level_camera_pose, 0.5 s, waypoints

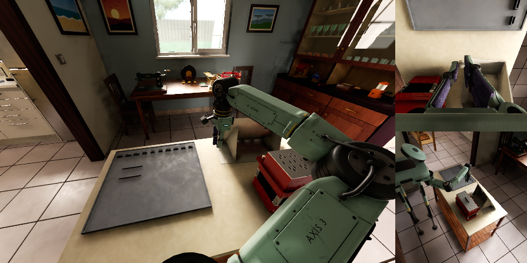R 95 386 456, 0 100 0, -19 -1 98, 13. Base. Camera 572, 0 58 82, 100 0 0
R524596364500600500481499598013 B500500500

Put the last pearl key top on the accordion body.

R574585356500600500482500598008
